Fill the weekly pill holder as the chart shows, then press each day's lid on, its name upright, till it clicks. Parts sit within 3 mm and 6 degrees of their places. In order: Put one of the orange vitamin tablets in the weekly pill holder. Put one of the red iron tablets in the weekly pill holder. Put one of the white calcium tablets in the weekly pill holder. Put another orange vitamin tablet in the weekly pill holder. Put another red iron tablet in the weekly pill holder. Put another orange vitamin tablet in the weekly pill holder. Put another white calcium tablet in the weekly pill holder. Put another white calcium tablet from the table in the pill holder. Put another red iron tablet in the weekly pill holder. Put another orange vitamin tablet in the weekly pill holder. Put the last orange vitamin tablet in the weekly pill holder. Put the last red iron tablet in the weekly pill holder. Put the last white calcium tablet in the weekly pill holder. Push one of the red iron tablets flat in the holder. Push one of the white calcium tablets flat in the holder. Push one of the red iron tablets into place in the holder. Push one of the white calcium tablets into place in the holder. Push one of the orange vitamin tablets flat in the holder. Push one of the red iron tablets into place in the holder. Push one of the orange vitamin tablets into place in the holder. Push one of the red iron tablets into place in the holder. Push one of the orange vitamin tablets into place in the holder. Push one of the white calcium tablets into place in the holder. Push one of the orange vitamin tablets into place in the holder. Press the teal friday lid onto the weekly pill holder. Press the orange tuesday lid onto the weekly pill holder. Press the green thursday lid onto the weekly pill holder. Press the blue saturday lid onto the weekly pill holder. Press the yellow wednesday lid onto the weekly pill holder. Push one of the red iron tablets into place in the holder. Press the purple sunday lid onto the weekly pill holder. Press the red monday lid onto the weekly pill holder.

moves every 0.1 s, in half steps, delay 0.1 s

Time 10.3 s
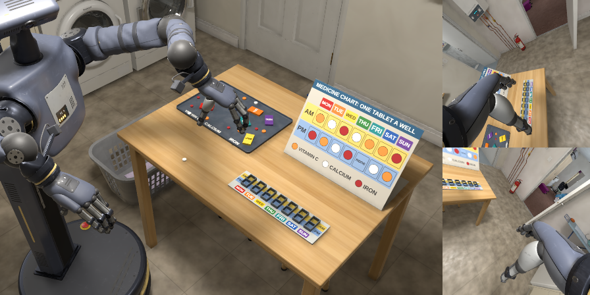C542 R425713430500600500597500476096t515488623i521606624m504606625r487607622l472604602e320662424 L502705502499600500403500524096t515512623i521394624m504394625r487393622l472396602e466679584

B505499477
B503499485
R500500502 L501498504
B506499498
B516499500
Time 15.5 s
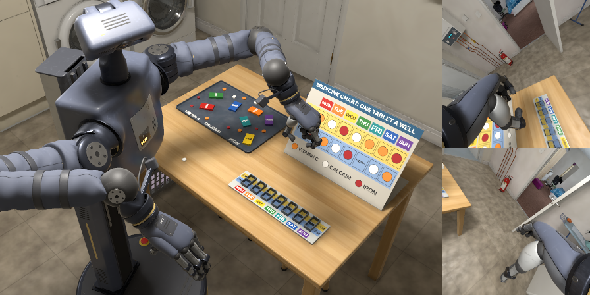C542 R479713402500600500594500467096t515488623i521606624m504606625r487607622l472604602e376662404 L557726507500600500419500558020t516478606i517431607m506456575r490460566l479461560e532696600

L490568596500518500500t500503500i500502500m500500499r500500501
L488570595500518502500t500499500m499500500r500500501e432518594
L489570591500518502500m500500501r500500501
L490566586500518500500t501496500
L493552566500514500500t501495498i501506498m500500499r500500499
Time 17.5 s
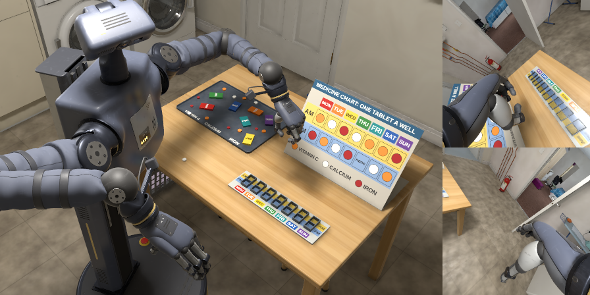C542 R479713402500600500594500467096t515488623i521606624m504606625r487607622l472604602e376662404 L554753543500600500436500577011t518472606i518435607m506457574r490460566l479461560e506717633

Le497554481
Le496560477
Le495566471
Le494570465
Le493572456
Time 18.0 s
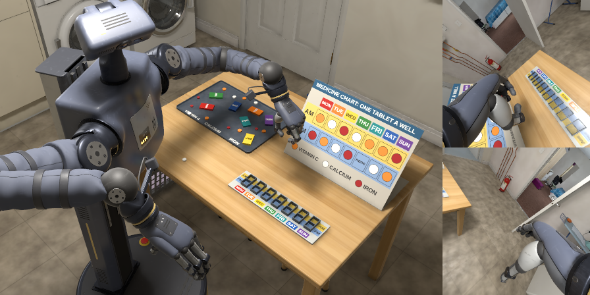C542 R479713402500600500594500467096t515488623i521606624m504606625r487607622l472604602e376662404 L554753543500600500436500577011t518472606i518435607m506457574r490460566l479461560e504733628

Le492572448
Le493572442
Le495568434
Le494564428
Le493558422
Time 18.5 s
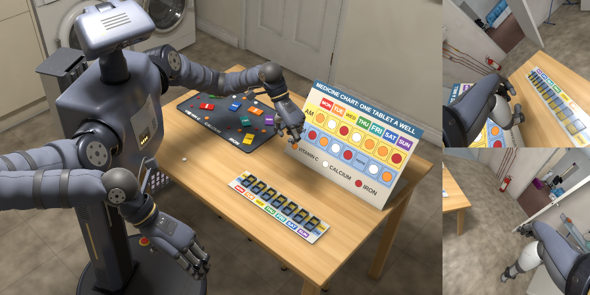C542 R479713402500600500594500467096t515488623i521606624m504606625r487607622l472604602e376662404 L554753543500600500436500577011t518472606i518435607m506457574r490460566l479461560e502752614

Le493552418
Le494536436
hold
hold
hold
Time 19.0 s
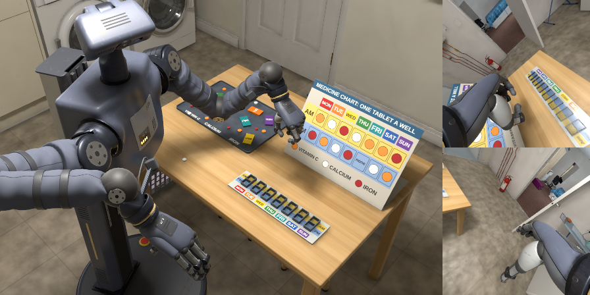C542 R479713402500600500594500467096t515488623i521606624m504606625r487607622l472604602e376662404 L554753543500600500436500577011t518472606i518435607m506457574r490460566l479461560e500763597

L498502512500502500500
L496506526498506500500e486494536
L494516550498510500500e472482574
L492526572500514500500e456474596
L490538586500518500500e440482583
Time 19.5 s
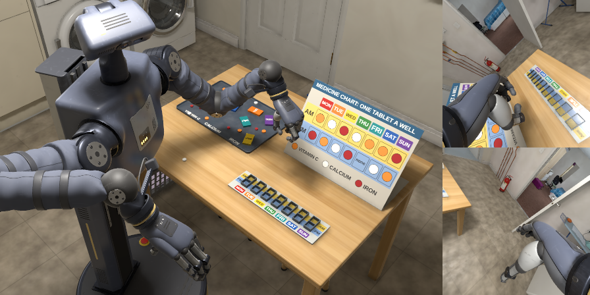C542 R479713402500600500594500467096t515488623i521606624m504606625r487607622l472604602e376662404 L553755548500600500439500579011t518472606i518435607m506457574r490460566l479461560e497762605

L491546592500518500500
L491552594500518500500
L491556594500520500500
L489560593500520500500
L488562595502520500500e452500521
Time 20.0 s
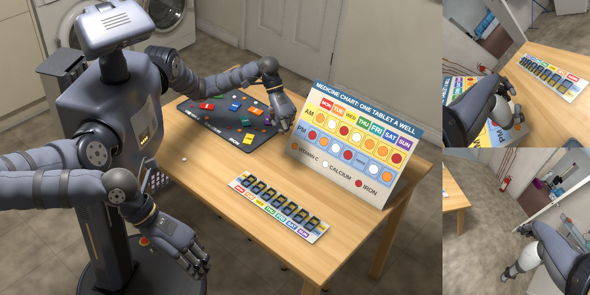C542 R479713402500600500594500467096t515488623i521606624m504606625r487607622l472604602e376662404 L550768573500600499454501589011t518472606i518435607m506457574r490460566l479461560e480759622

L490564596502520500500e461498516
L491566594502520500500e467494515
L491568594502520500500
L491570594500520500500
L489570591500518500500
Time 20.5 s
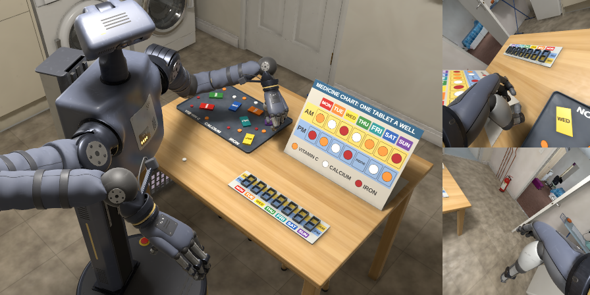C542 R479713402500600500594500467096t515488623i521606624m504606625r487607622l472604602e376662404 L548785598500600500471500596011t518472606i518435607m506457574r490460566l479461560e469758627

L490568586502518500500
L493552566502514500500
L495532542502510500500
L499516518
hold
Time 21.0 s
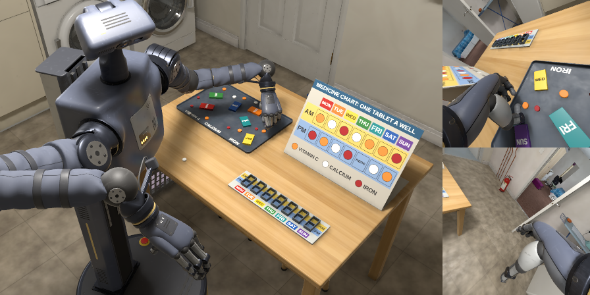C542 R479713402500600500594500467096t515488623i521606624m504606625r487607622l472604602e376662404 L545801618499600499484501599011t518472606i518435607m506457574r490460566l479461560e469755630

L500500500
hold
hold
hold
L498518500
L498536500
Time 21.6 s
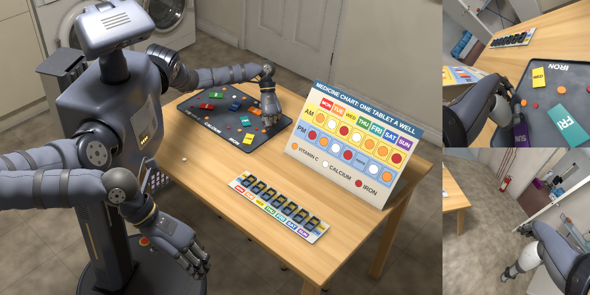C542 R479713402500600500594500467096t515488623i521606624m504606625r487607622l472604602e376662404 L545802619500600500485500599011t518472606i518435607m506457574r490460566l479461560e469755630

L500538500
L500528500
L500520500500500498500
L500514500
L500508500
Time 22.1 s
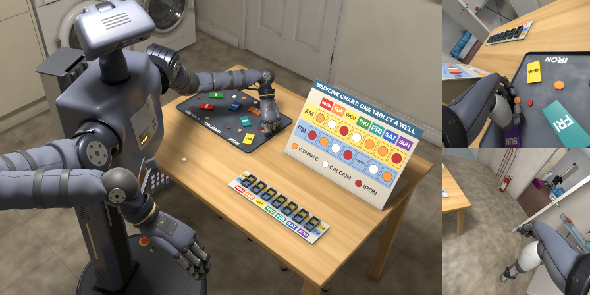C542 R479713402500600500594500467096t515488623i521606624m504606625r487607622l472604602e376662404 L545810619500600500485500599011t518472606i518435607m506457574r490460566l479461560e469757628

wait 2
Li500499501
hold
L500502500
L500504500
L500506500
hold
Li499499501
hold
Li499498501
hold
Li499498502
L498504502
L498500502t500498500i499500502
L500500500t500495500i500504501
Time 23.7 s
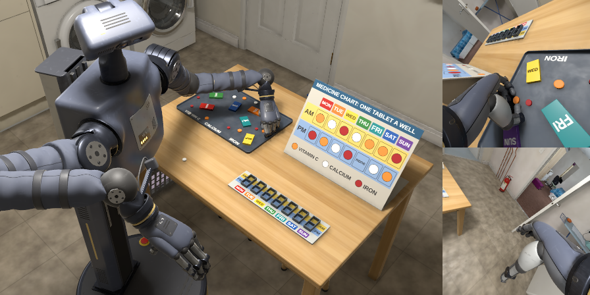C542 R479713402500600500594500467096t515488623i521606624m504606625r487607622l472604602e376662404 L545810619500600500485500599011t517472606i517435607m506457574r490460566l479461560e469757628

Li501505500
Li501506500
Lt500498500i501505500
Lt500502499i500501499
Lt500500498i500502498m500500498r500500497l500500498
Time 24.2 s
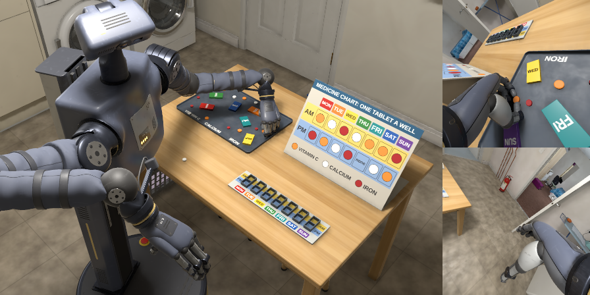C542 R479713402500600500594500467096t515488623i521606624m504606625r487607622l472604602e376662404 L545810619500600500485500599005t517468607i518439608m506457574r490460566l479461560e469757628

Lm500500497
Lt500497499i500503499m500500497r500500497l501500497
Lm500500497r500500497l501500497
Lm500500497r500500497
Lt501498500m500500497l500500498
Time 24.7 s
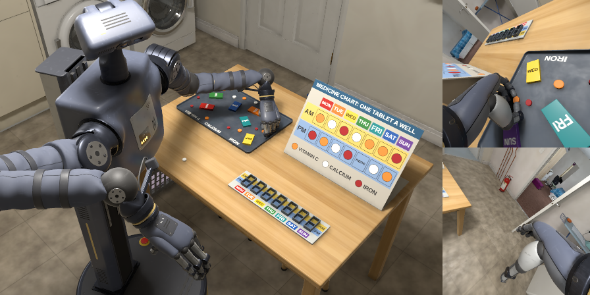C542 R479713402500600500594500467096t515488623i521606624m504606625r487607622l472604602e376662404 L545810619500600500485500599005t517468605i518440607m506457570r490460563l479461557e469757628

Lm500500497r500499498l500499498
L500500500m500499498
L500498500
L500494500
L500486500
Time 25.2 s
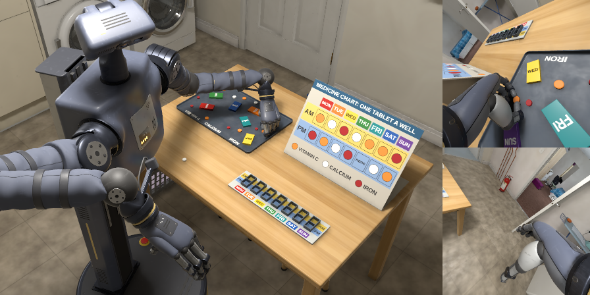C542 R479713402500600500594500467096t515488623i521606624m504606625r487607622l472604602e376662404 L545810619500600500485500599005t518467606i518440608m506456566r490459560l479460554e469757628

L498478489500498500500t500497499i501503499r500499499
L494472475500494500500
L493468446500488500500
L492466416500480500500
L491476393500474500500
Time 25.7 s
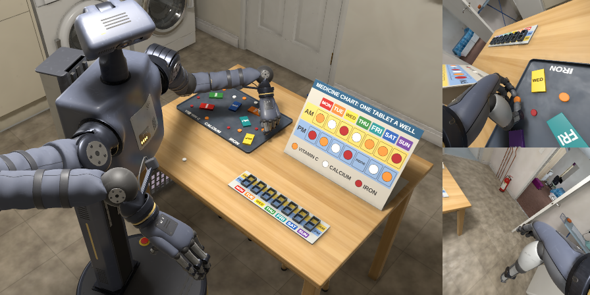C542 R479713402500600500594500467096t515488623i521606624m504606625r487607622l472604602e376662404 L544805615500600500482500598005t518467607i519440608m506456566r490459559l479460554e466758628

L493490379498472500500e473542455
L498498374498470500500e482544446
L505500373498470500500e493542444
L514500375498470500500e506538440
L522498376500470500500e519538432
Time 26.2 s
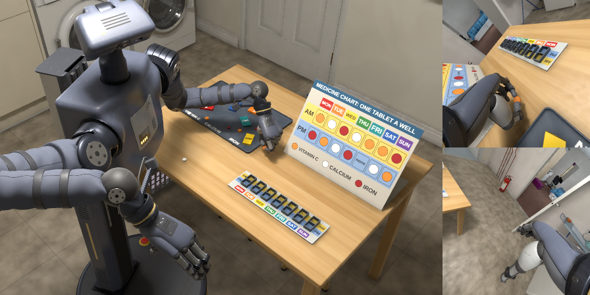C542 R479713402500600500594500467096t515488623i521606624m504606625r487607622l472604602e376662404 L543801581500600500456500590005t518467607i519440608m506456566r490458559l479460554e460768616

L532498380500470500500e531536422
L541500383498470500500e538534415
L553500387498470500500e547526408
L564500393500470500500e556518404
L570500396500470498500e560508404
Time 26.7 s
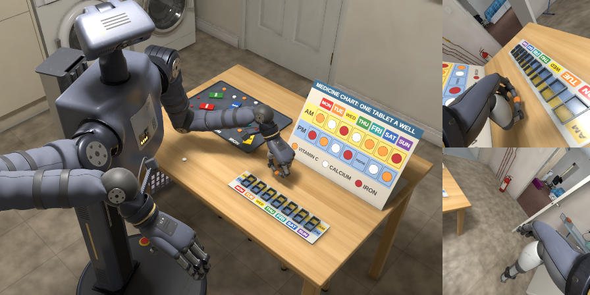C542 R479713402500600500594500467096t515488623i521606624m504606625r487607622l472604602e376662404 L553801549499600500432500574005t518467607i519440608m506456566r490458559l479460554e469777595

L571500398500470498500e567496426
L566500395500472500500e573482449
L557500390500472500500e579472462
L539502387500470498500e573470465
L518502388500470498500e565470464
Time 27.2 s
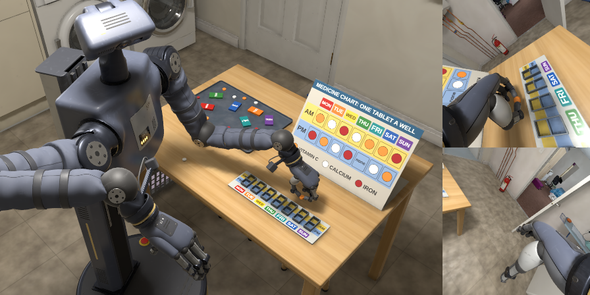C542 R479713402500600500594500467096t515488623i521606624m504606625r487607622l472604602e376662404 L570801522499600500417499555005t518467607i519440608m506456566r490458559l479460554e489775576

L503502407498476500500e548474467
L496502439498484500500e530480477
L495502469e516490488
L498500489500498500500e507496497
hold
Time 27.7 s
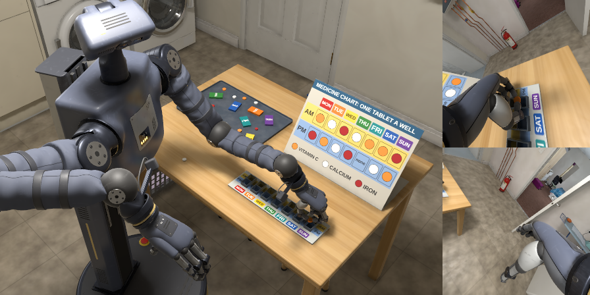C542 R479713402500600500594500467096t515488623i521606624m504606625r487607622l472604602e376662404 L573801498500600500407500537005t518467607i519440608m506456566r490458559l479460554e500769568

hold
hold
L499514504e504498513
L499526506e509494522
L501526504e506496515
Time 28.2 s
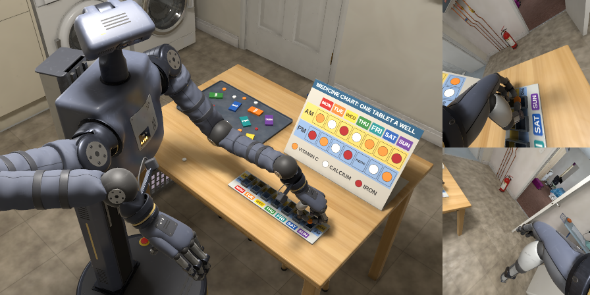C542 R479713402500600500594500467096t515488623i521606624m504606625r487607622l472604602e376662404 L573803498500600500407500536005t518467607i519440608m506456566r490458559l479460554e501768569

L502516500i500502499
L500508500t500499500i500501500
Lt500501500i500499500
Lt500503500i500498500
L500500500t500504501i500496500
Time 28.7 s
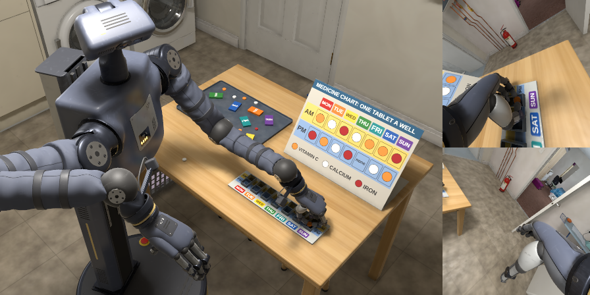C542 R479713402500600500594500467096t515488623i521606624m504606625r487607622l472604602e376662404 L573806498500600500407500536005t518468607i519440608m506456566r490458559l479460554e501768571

Lt500503500i500495500m500500502r500500502l500500501
Li499496500m500501505r500501504l500500502
Lr500501504
Lm500500504r500501503l500500502
Lm500500503r500500502
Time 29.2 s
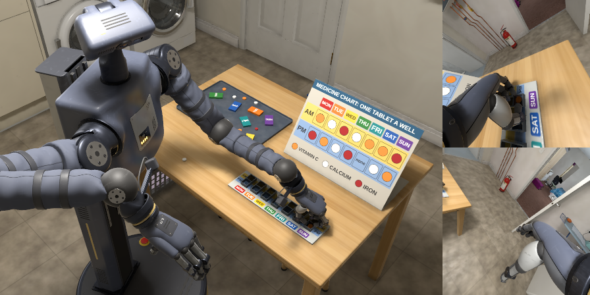C542 R479713402500600500594500467096t515488623i521606624m504606625r487607622l472604602e376662404 L573806498500600500407500536011t518471607i518434608m506456571r490460563l478460556e501768571

Lr500500502l500500502
Lt499500500m500500502r500500502
Ll500500502
L500498500t500499500l501501502
L500492500t500497499i500503499m500500499l501501501
L499484504t500498500i500502500m500500501l500501501
L493478515500496500500t500498499i500502499m500500499
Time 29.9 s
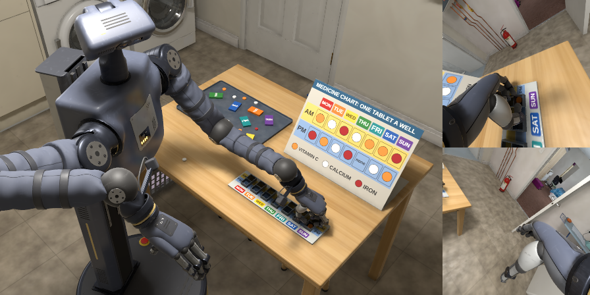C542 R479713402500600500594500467096t515488623i521606624m504606625r487607622l472604602e376662404 L573805498500600500407500536009t518470606i518435607m506456574r491460566l479461559e501768571

L485474530500494500500t500498499i500502499m500500497r500500497l500500498
L472484558500490500500t500501500i500501500m500499500r499500500l501500500
L459494587500484500500t500499500i500503500m500500499r499500499l501499498
L452500608500480500500t500501501i500499501m500500502r500500502l500500501
L451500616500478500500l500500501
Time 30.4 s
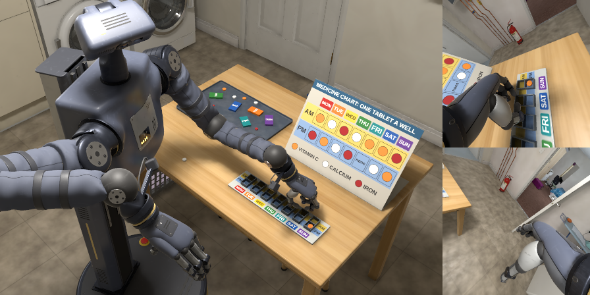C542 R479713402500600500594500467096t515488623i521606624m504606625r487607622l472604602e376662404 L567801511500600500404500529007t517469606i518437607m506456573r490460565l479461558e496770581

L452502618500478500500m500500502
L454502618500478502500t500501500e442490596
L456500620500478502500
L460500623502478500500
L462500623502480500500
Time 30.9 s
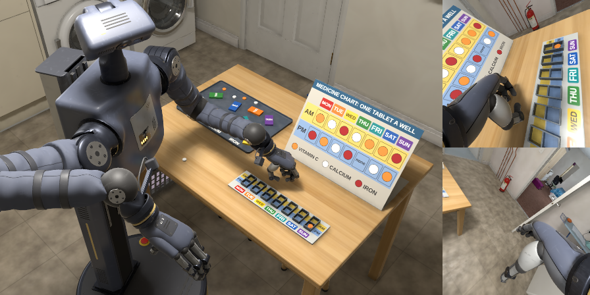C542 R479713402500600500594500467096t515488623i521606624m504606625r487607622l472604602e376662404 L553801546500600499400500507008t517470606i518436608m506456574r490460566l479461559e480770606

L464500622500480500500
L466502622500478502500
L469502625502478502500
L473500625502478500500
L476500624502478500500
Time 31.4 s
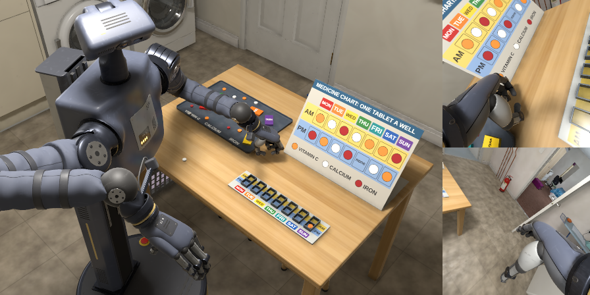C542 R479713402500600500594500467096t515488623i521606624m504606625r487607622l472604602e376662404 L544801579500600499401500487009t517470606i518436608m506456574r490460566l479461559e460758628

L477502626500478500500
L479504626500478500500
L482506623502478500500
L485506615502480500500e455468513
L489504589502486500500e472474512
